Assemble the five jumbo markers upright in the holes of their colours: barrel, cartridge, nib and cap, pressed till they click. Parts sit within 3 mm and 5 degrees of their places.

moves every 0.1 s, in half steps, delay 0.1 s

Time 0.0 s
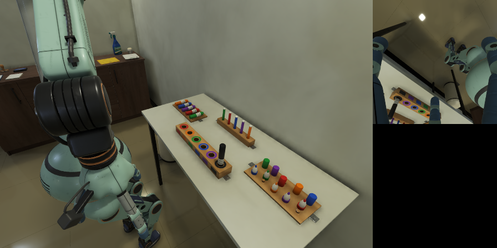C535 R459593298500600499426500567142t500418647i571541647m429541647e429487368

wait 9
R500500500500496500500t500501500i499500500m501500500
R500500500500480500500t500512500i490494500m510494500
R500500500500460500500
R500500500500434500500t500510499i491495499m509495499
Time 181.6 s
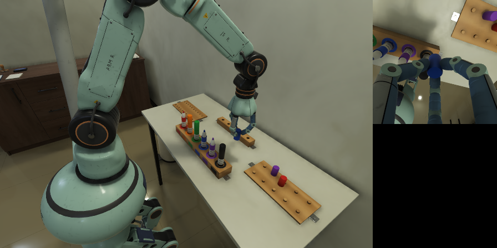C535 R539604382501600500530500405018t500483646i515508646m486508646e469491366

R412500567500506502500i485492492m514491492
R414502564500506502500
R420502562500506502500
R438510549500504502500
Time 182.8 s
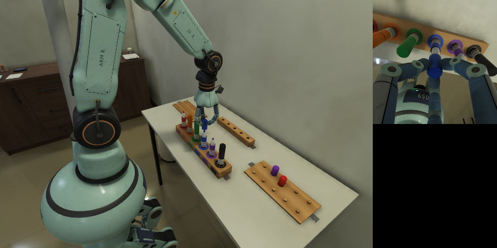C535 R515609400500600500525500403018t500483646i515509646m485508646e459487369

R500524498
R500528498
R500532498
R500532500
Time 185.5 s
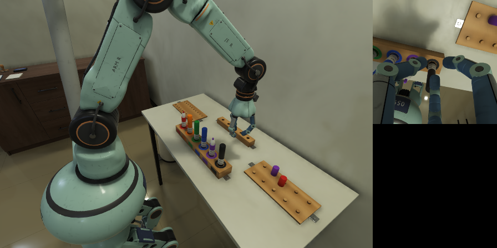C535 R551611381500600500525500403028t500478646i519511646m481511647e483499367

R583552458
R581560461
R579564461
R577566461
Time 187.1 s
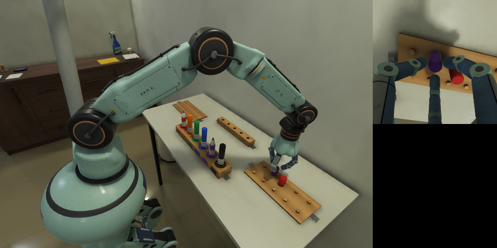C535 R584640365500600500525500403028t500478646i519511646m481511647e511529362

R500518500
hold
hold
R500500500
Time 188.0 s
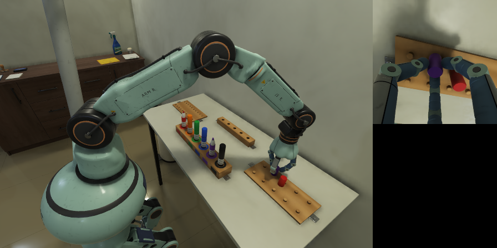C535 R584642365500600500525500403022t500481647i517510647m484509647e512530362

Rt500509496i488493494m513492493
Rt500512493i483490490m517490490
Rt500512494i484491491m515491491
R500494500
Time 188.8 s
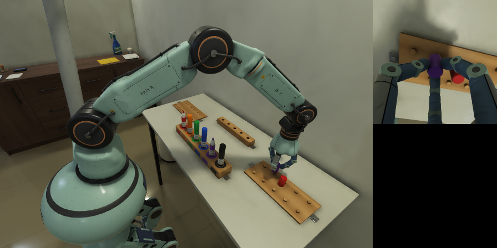C535 R583634365500600500525500403018t500482646i516509646m486508646e508525362

R444426520
R431428524
R425432527
R423436527
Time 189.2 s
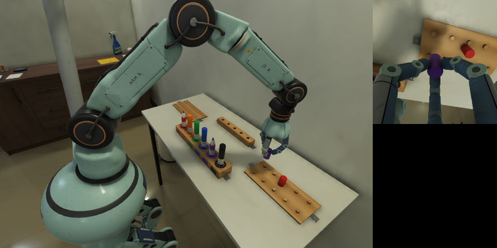C535 R569618370501600500525499403018t500482646i516509646m486508646e495508364

R421438527
R419446529
R414456532
R408472533
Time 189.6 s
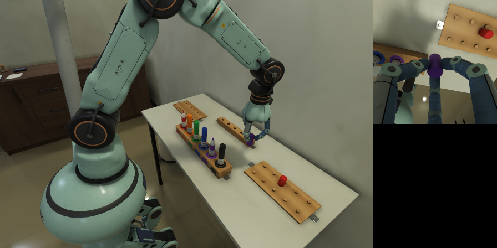C535 R551606376501600500525499403018t500482646i516509646m486508646e478496366

R404486533
R406498533
R406502533
R421506527
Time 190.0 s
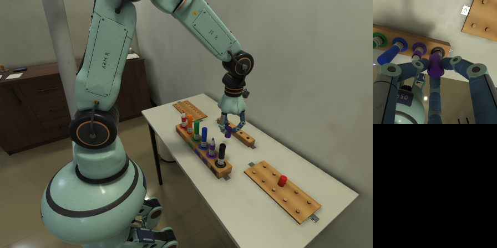C535 R531605383501600500525499403018t500482646i516509646m486508646e464488366

R446514518
R471514510
R489508506
Ri483492491
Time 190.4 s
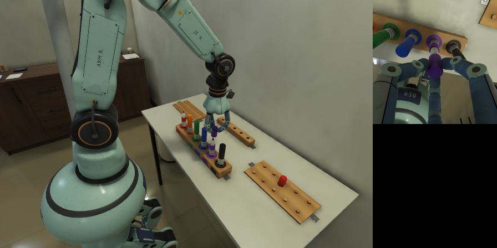C535 R523607386501600500525499403018t500483646i516509646m486508646e460487366

hold
hold
R500508498
R499516496
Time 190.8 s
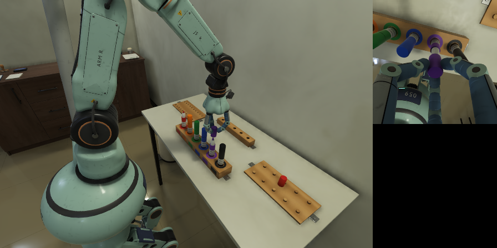C535 R523608386500600500525500403018t500483646i516509646m486508646e461487366

R500522498
R500524500
R500528500
R500532498
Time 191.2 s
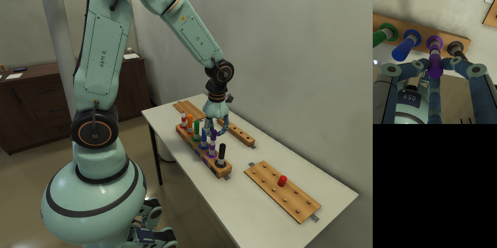C535 R523613386500600500525500403018t500483646i516509646m486508646e464488367

R500530500
R500526500
hold
R500504500
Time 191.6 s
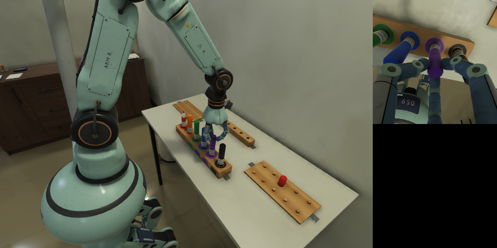C535 R523618386500600500525500403018t500483646i515509646m486508646e467490368

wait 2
R500502500
Rt500509496i488493493m510494495
Rt500503499i496498498m504498499
R500500500t500499500i501501500m499500500
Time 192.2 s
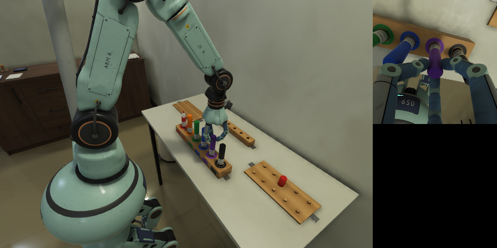C535 R523618386500600500525500403020t500482646i516510646m485508646e467490368

Rt500497500i503502500m498501500
Rt500495500i504502500m496502500
Rt500491500i507504500m491505500
R500498500t500493500m492505500
R500486500m495503500
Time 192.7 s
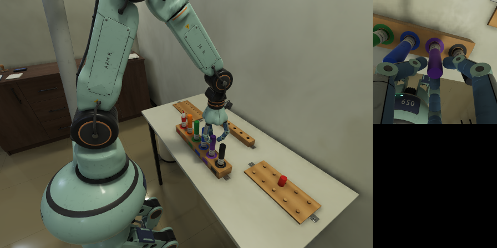C535 R523618386500600500525500403033t500475646i521513646m479512646e467490368

R502474500t500503501i497498501m502499501
R504462497t500503501i497498501
R509460495t500504500i497498500m504498500
R530472484t500503499i496498498m505497498
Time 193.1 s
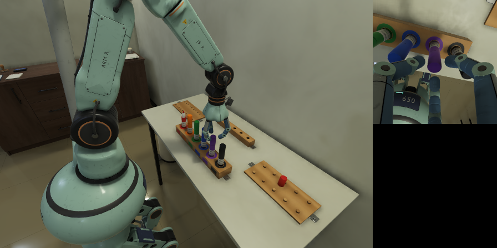C535 R523612385500600500525500403033t500475647i521512647m479512647e463488367

R557488472t500507497i491495496m509495496
R575500461t500502499i497498499m503498499
R587500456t500504499i494496498m506497498
R590500453t500497502i504502502m495503502
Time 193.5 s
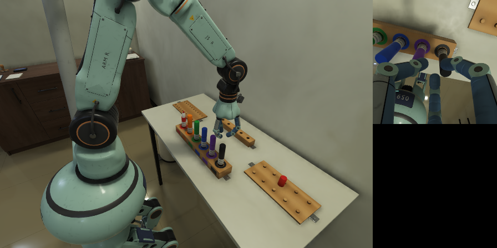C535 R536609379500600500525500403021t500480645i516509644m485508645e472492366

R592504451
R590514453
R587526456
R581542459
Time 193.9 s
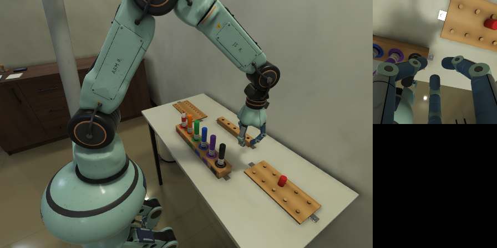C535 R556611368499600500525500403028t500478647i519511646m481511646e486500363

R577554459
R575560459
R573560462
R573560462
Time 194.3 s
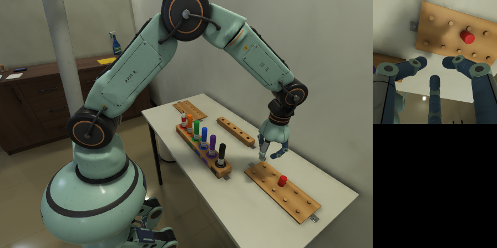C535 R572623359499600500525500403028t500478647i519511646m481511646e501514359

R570560464
R551548475
R532532485
R515516494
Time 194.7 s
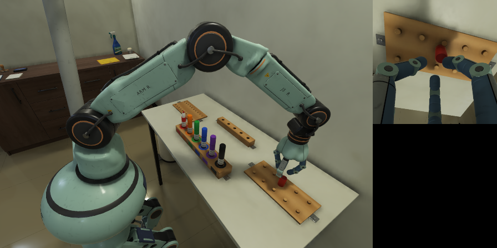C535 R585634353499600500525500403028t500478647i519511646m481511646e511528356

hold
hold
hold
R500506500
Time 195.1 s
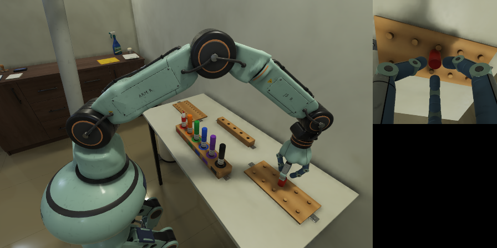C535 R586635352500600500525500403028t500478647i519511646m481511646e511528356

R500512500
R500522500
R498528500
R498526498
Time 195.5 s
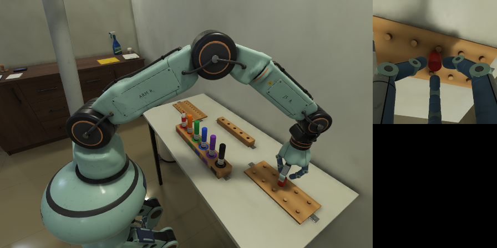C535 R586639352500600500525500403028t500478647i519511646m481511646e512530356

R500518498
R500508500
hold
R500500500
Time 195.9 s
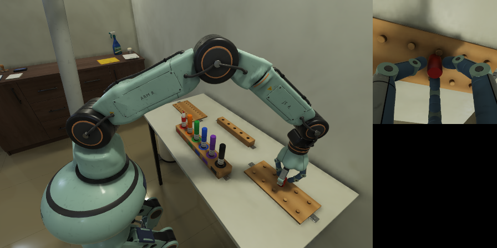C535 R586642352500600500525500403028t500478647i519511646m481511646e513531356

Rt500505500i497498500m504498500
hold
Rt500505500i497498500m504498500
Rt500505500i496498500m504497500
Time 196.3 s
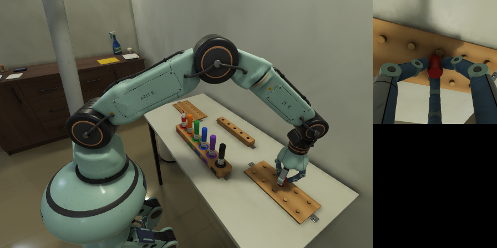C535 R586642352500600500525500403023t500481647i517510646m483510647e513532356

Rt500503499i498499499m503498499
Rt500507496i491495496m509494495
Rt500511494i486492492m515491491
Rt500513493i484491491m516490490
